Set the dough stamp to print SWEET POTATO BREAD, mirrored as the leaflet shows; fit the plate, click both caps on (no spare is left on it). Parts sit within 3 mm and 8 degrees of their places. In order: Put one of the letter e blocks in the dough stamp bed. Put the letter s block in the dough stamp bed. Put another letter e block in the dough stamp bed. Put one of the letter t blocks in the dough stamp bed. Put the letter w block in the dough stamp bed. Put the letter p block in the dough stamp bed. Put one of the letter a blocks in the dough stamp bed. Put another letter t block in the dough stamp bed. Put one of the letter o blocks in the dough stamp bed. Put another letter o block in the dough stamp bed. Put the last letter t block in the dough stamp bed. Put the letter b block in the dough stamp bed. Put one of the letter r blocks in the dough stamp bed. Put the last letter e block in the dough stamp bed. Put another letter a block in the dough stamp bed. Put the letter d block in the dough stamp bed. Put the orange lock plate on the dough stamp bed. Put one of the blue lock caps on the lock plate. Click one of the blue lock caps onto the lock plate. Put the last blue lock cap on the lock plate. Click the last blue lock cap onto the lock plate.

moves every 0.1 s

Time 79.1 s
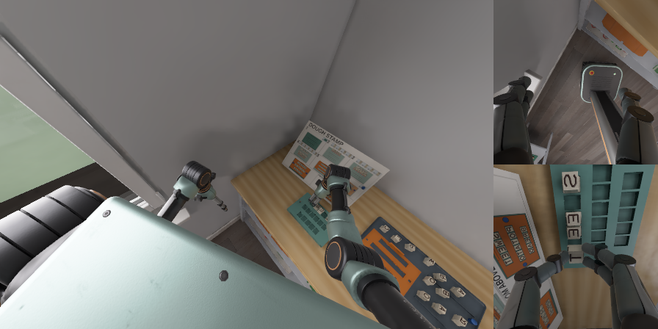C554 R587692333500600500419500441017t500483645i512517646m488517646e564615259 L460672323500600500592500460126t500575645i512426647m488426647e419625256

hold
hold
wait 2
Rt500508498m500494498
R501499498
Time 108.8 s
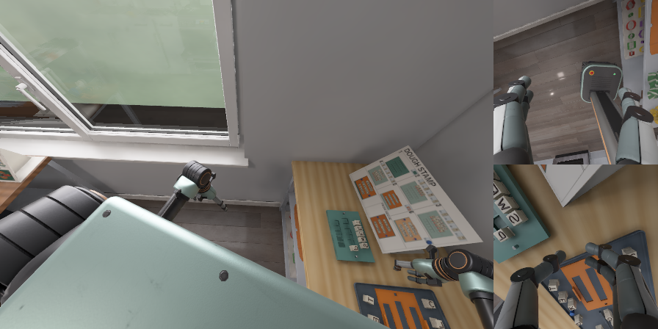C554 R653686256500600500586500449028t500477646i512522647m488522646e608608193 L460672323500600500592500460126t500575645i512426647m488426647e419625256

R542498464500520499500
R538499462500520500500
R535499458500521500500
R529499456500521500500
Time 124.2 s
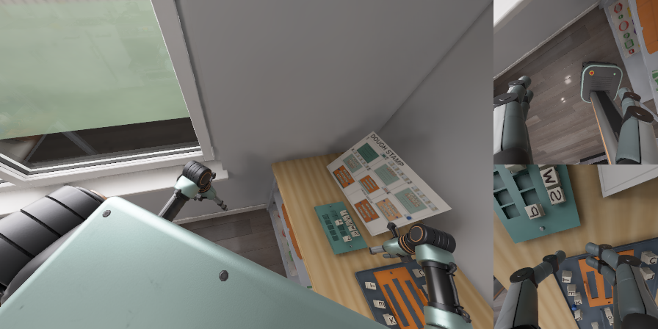C554 R634686274502600498600498496029t500476646i512522647m488523646e598619206 L460672323500600500592500460126t500575645i512426647m488426647e420625252

B532538424
B531536429
B528532436
B523527447
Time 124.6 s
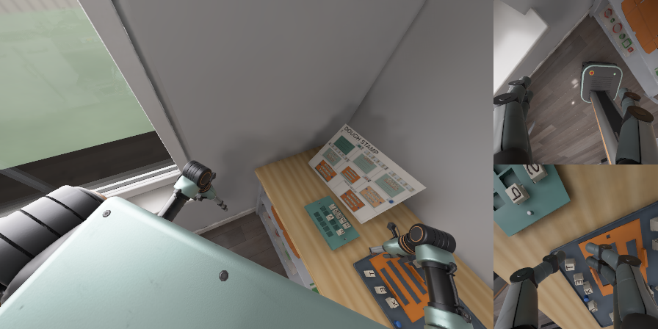C554 R634686274502600498600498496029t500476646i512522647m488523646e597619205 L460672323500600500592500460126t500575645i512426647m488426647e420625256

B517522457
B511515471
B505507486
hold
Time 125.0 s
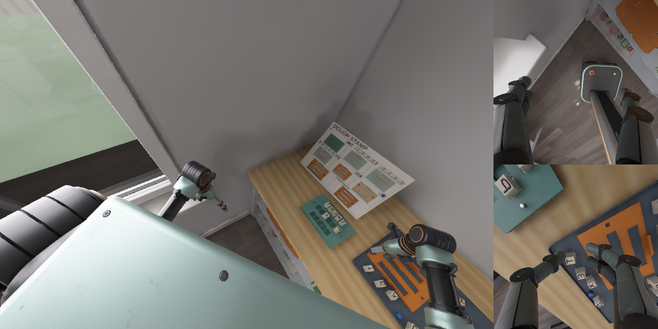C554 R634686273502600498600498496029t500476646i512522647m488523646e597619204 L460672323500600499592500460126t500575645i512426647m488426647e419625255

hold
hold
hold
hold
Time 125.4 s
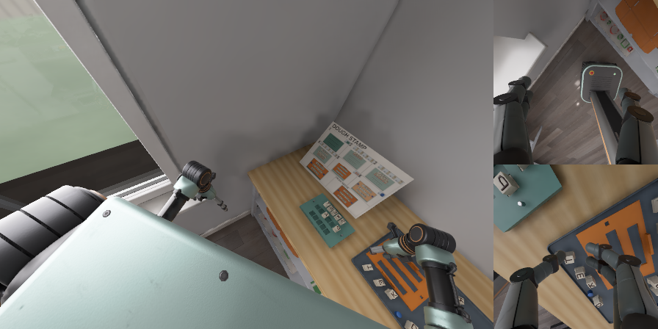C554 R634686274501600498600499496029t500476646i512522647m488523646e596619205 L460672323500600500592500460126t500575645i512426647m488426647e419625257

hold
hold
hold
hold
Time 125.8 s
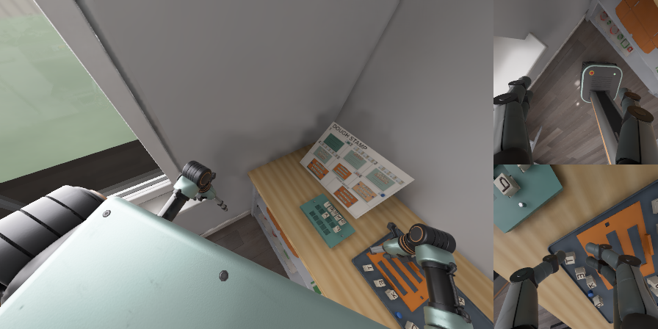C554 R634686274502600498600498496029t500476646i512522647m488523646e596619205 L460672323500600500592500460126t500575645i512426647m488426647e419625256

hold
R503499493500499500500
R507499485500498500500
R513499472500496500500
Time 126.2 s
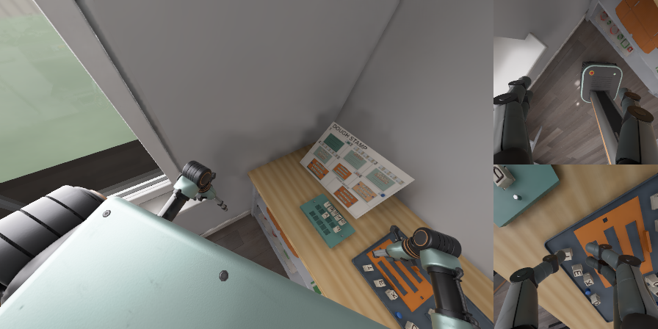C554 R636686270501600498600498498029t500476646i512522647m488523646e598618202 L460672323500600500592500460126t500575645i512426647m488426647e419625256

R518499460500494500500
R522499453501492500500
R524499450501490501500
R524499451500489501500
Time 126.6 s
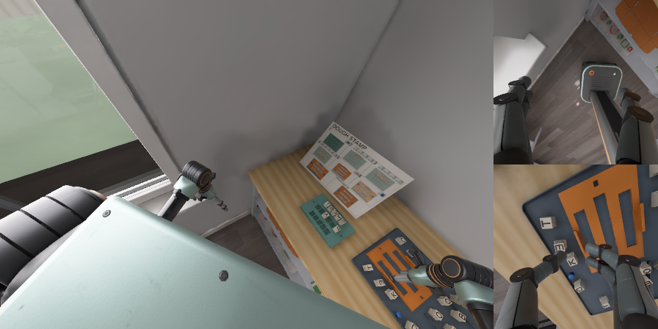C554 R645686251501600499599499511029t500476646i512522647m488523646e607606187 L460672323500600500592500460126t500575645i512426647m488426647e419625257

R524499450500489500500
R524499450501489500500
R523499451501488501500
R523499450500488501500
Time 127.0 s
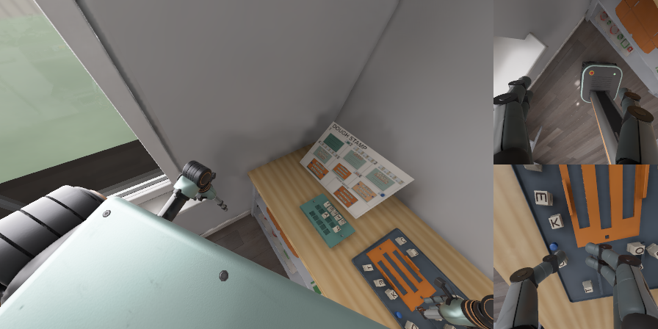C554 R656687230501600500596500528029t500476646i512522647m488523646e616587175 L460672323500600500592500460126t500575645i512426647m488426647e419625257

R523499451500489500500
R523499452500489500500
R523499452500490500500
R520501457500492500500
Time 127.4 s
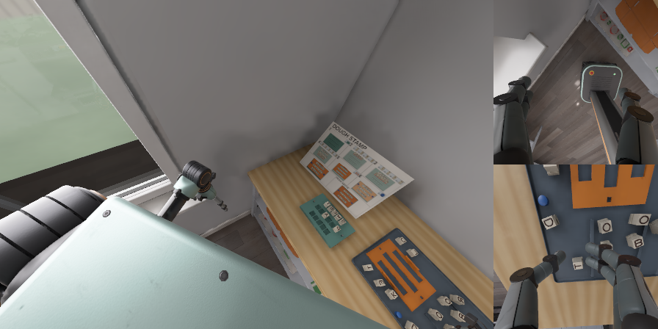C554 R664687212500600500591500541029t500476646i512522647m488523646e622573173 L460672323500600500592500460126t500575645i512426647m488426647e419625257

R518504462500493500500
R513508470500494500500
R509510479500496500500
R504510487500498500500
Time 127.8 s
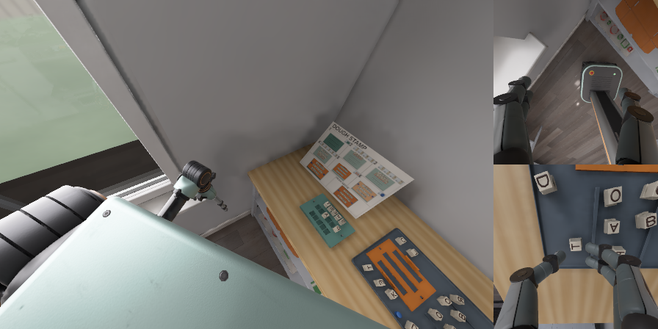C554 R671691198500600500587500549029t500476646i512522647m488523646e619577172 L460672324500600500592500460126t500575645i512426647m488426647e419625257

R501509494500499500500
hold
hold
R499499500
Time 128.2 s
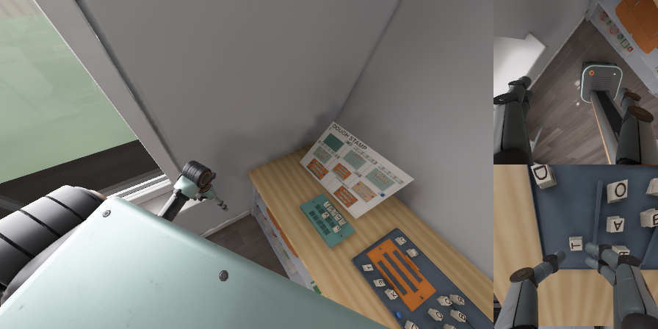C554 R671693197500600500587500549029t500476646i512522647m488523646e618581172 L460672323500600500592500460126t500575645i512426647m488426647e419625257

hold
hold
R499502500
R498507501500499500500
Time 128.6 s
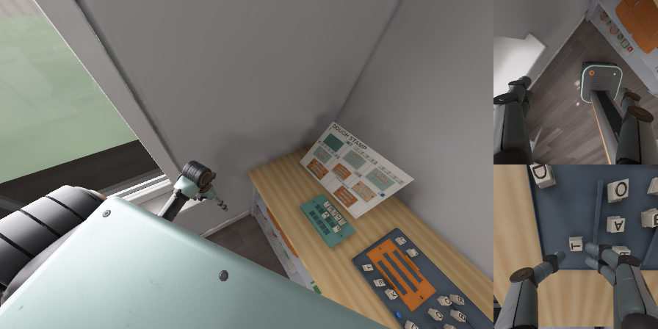C554 R672694197500600500587500549029t500476646i512522647m488523646e617582172 L460672323500600500592500460126t500575645i512426647m488426647e419625257

R498513502
R499515501
R499514500
R499511500
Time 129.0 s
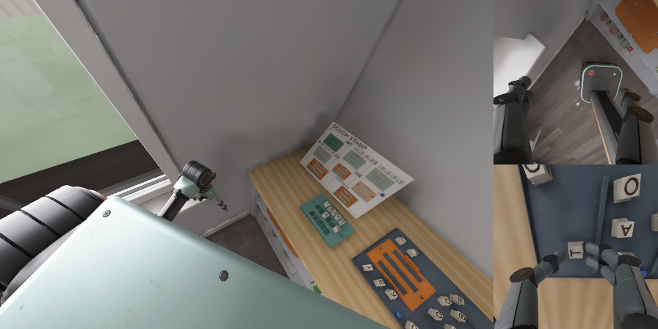C554 R671700198500600500587500550029t500476646i512522647m488523646e614590175 L460672323500600500592500460126t500575645i512426647m488426647e419625257

R498508500
R498504500
hold
R499499500
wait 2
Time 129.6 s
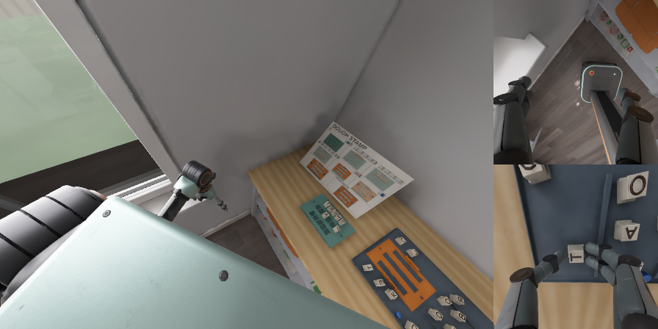C554 R671702198500600500587500550029t500476646i512522647m488523646e613593177 L460672323500600500592500460126t500575645i512426647m488426647e419625257

Rt500505500i500495500m500496500
hold
Rt500505500i500495500m500496500
Rt500501500i500499500m500499500
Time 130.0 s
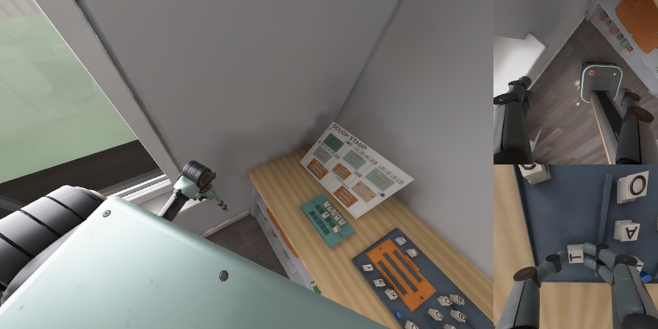C554 R671702198500600500587500550021t500481646i512518647m488519646e613593177 L460672323500600500592500460126t500575645i512426647m488426647e419625257

Rt500506498i500496499m500496499
Rt500511495i500492497m500492497
R500495499t500515494i500489496m500489496
R500487499t500512495m500490497
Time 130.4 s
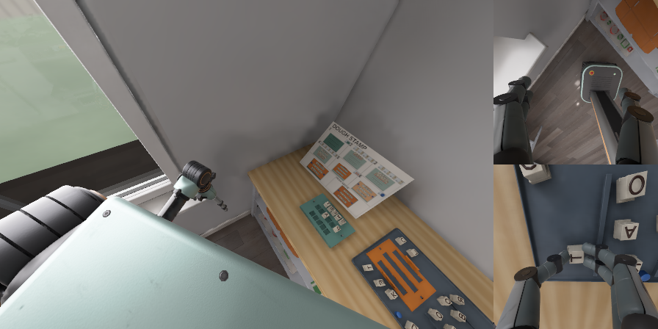C554 R671701198500600500587500550017t500483644i512517646m488518646e613593177 L460672323500600500592500460126t500575645i512426647m488426647e419625257

R498476502500497499500
R494465508500492499500t500512495i500489496
R487465519500487500500t500512496
R477475533500481501500
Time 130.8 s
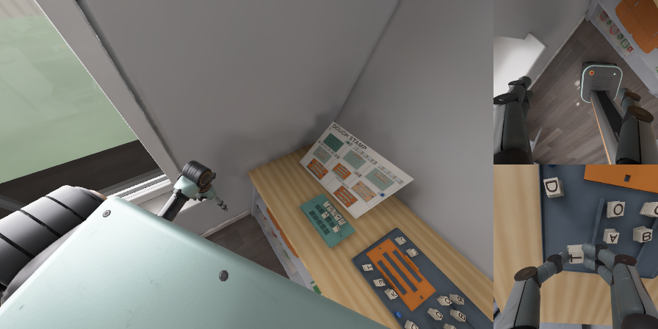C554 R668689203501600500579499561017t500483645i512517646m488518646e620576172 L460672324500600500592500460126t500575645i512426647m488426647e419625257

R471487543500475501500
R469494547500471501500t500511496i500490497m500491497
R469497547500470501500t500510496i500491497m500492497
R469498546501468500500t500509496i500492497
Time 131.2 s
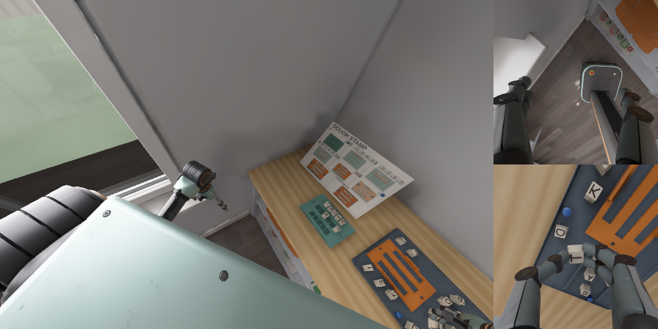C554 R656686223500600500547500588017t500483645i512517646m488518646e621575173 L460672323500600500592500460126t500575645i512426647m488426647e419625256

R469499547501466500500t500509497m500493498
R470499547500465500500
R470499548500464500500i500492498
R470499547500463500500
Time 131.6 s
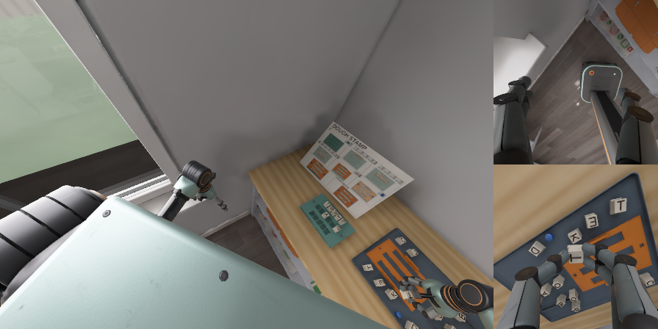C554 R644686243500600500497500600017t500483645i512517646m488518646e613593177 L460672323500600500592500460126t500575645i512426647m488426647e419625257

R469499547500462500500
R469499547500461500500t500508497i500493498m500494498
R470499546500462500500
R469499548501461500500t500507497
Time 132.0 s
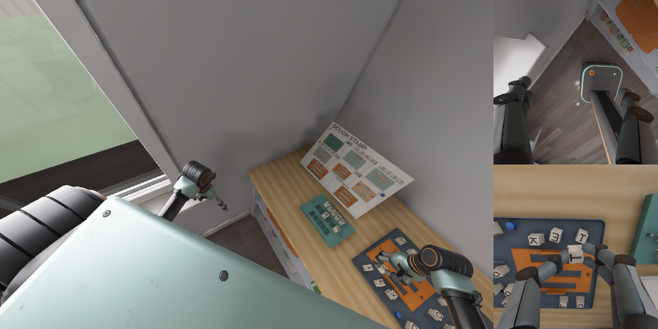C554 R631686263500600500444500583017t500483645i512517646m488518646e601612190 L460672323500600500592500460126t500575645i512426647m488426647e419625256

R469499546501461499500i500494498
R469499546500461499500m500495499
R469499547500461500500
R470499547500463500500t500508497i500493497m500494498
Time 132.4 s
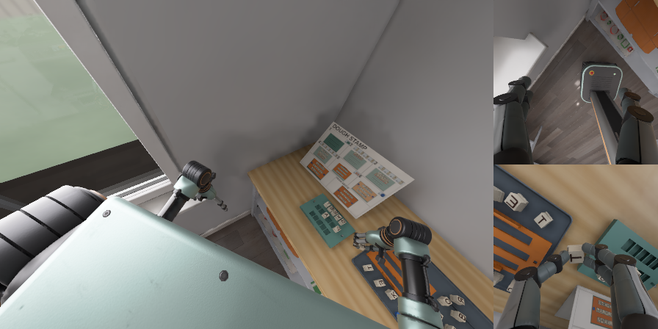C554 R619686283500600500408500540017t500483645i512517646m488518646e587624208 L460672323500600500592500460126t500575645i512426647m488426647e419625256

R470499546500464500500
R469499546500465500500
R470499546500467499500
R471499545500470499500t500509497m500493498
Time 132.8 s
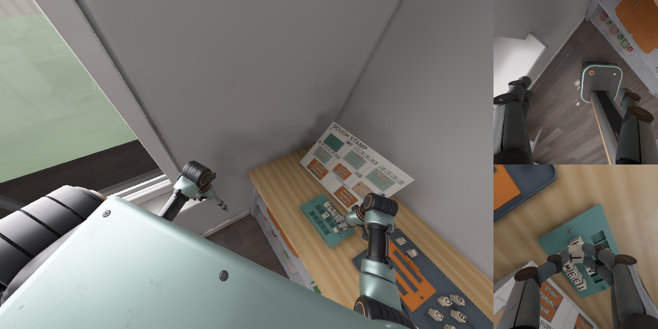C554 R607686303500600499400500492017t500483645i512517646m488517646e575627228 L460672323500600500592500460126t500575645i512426647m488426647e419625256

R471500544500472500500i500492498
R474502539501476500500
R479504532501482500500
R484507524500486500500
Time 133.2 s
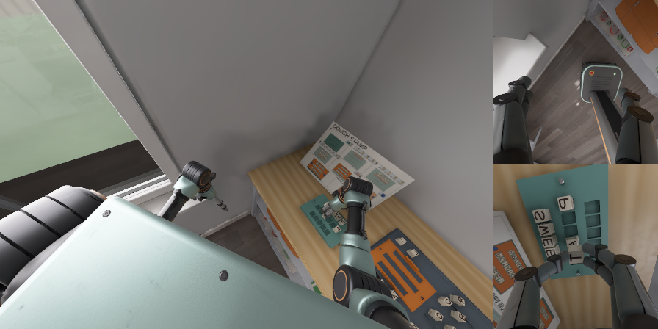C554 R597688318500600499408500461017t500483645i512517646m488517646e567623244 L460672323500600500592500460126t500575645i512426647m488426647e419625256

R489509517500490500500
R494510508501494500500t500508497i500493498m500494498
R497507503501497500500i500494498
Rm500495498
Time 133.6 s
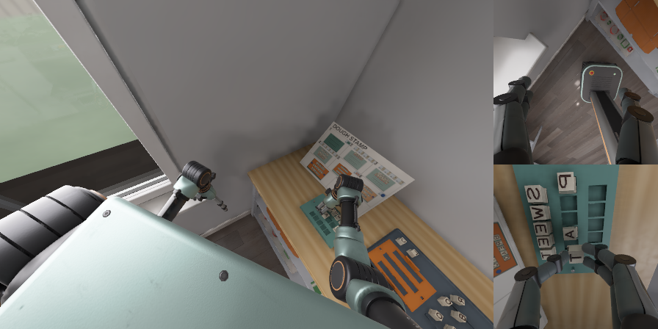C554 R595692322500600499411500453017t500483645i512517646m488517646e566621249 L460672323500600500592500460126t500575645i512426647m488426647e419625256

Rt500507498
hold
hold
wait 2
R501500498
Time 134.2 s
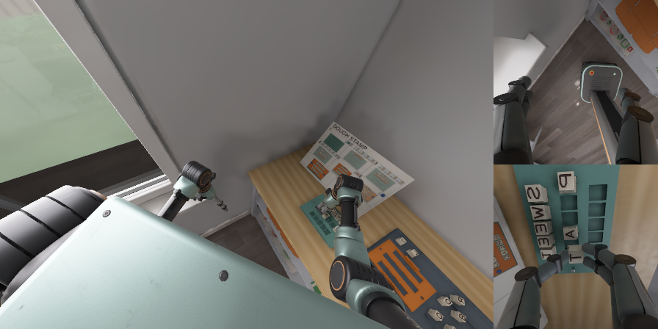C554 R595692322501600500411500454018t500483645i512517646m488517646e566621249 L460672323500600500592500460126t500575645i512426647m488426647e419625256

hold
Ri500495498
Rm500496499
hold
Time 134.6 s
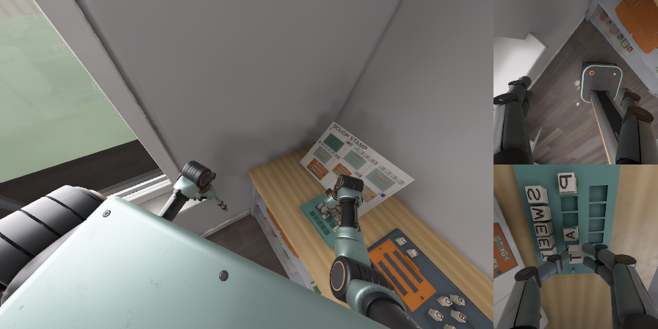C554 R595692322501600500411500454018t500483645i512517646m488517646e566621249 L460672323500600500592500460126t500575645i512426647m488426647e419625256

hold
R503501501499500500500
R507505503498500500500
R506509502
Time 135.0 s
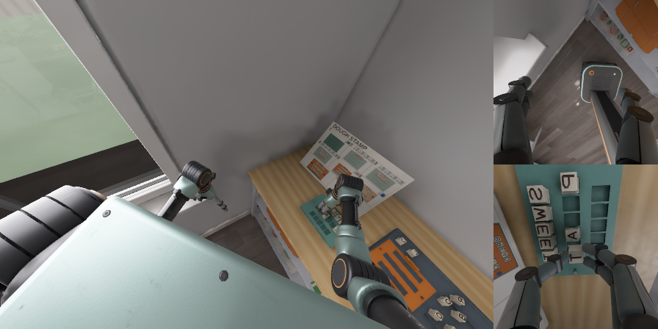C554 R596693323501600498411500454018t500483645i512517646m488518646e568620251 L460672323500600500592500460126t500575645i512426647m488426647e419625256

R502513500
R500513499
R500511499
R500507498
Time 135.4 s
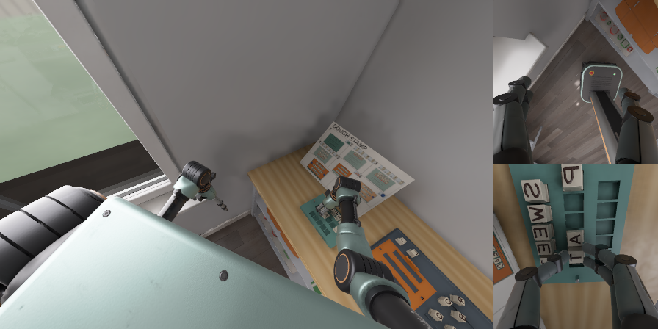C554 R597699323500600498411499454018t500483645i512517646m488518646e569618253 L460672323500600500592500460126t500575645i512426647m488426647e419625256

R500504499
hold
hold
hold
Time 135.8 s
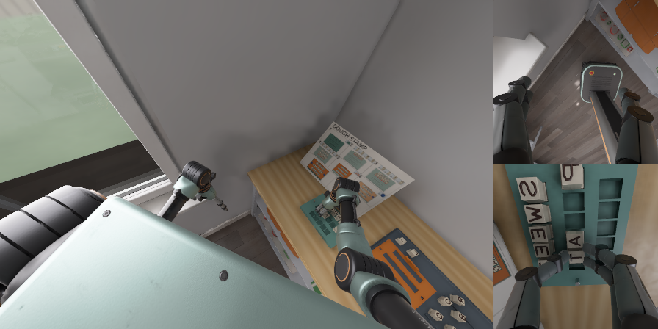C554 R597700323500600498411499454018t500483645i512517646m488518646e569618253 L460672323500600500592500460126t500575645i512426647m488426647e419625256

Rt500505498i500495498
Rt500502499i500498499m500498499
Rt500499500i500501500m500501500
Rt500498500i500502500m500502500
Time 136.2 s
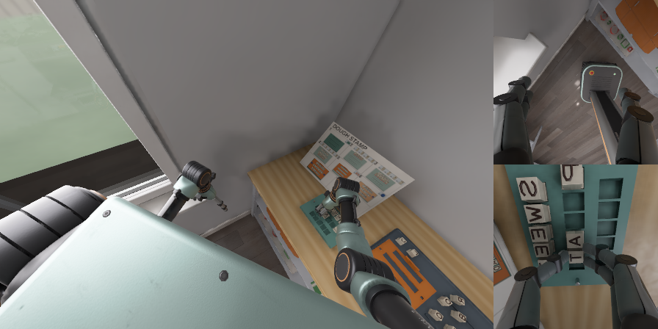C554 R597700323501600498411499454019t500482645i512518646m488518646e569618253 L460672323500600500592500460126t500575645i512426647m488426647e419625256

Rt500497500i500503500m500504500
Rt500497500i500504500m500504500
Rt500496500i500503500m500502500
hold
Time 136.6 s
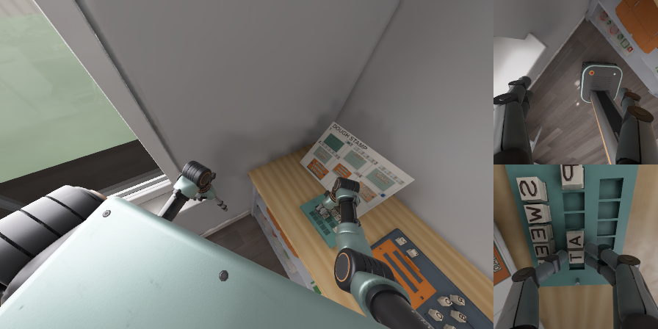C554 R597700323501600498411499454026t500478645i512522646m488522646e569618253 L460672323500600500592500460126t500575645i512426647m488426647e419625256

hold
R500492499
R501483498
R506473491500503500500m500501500
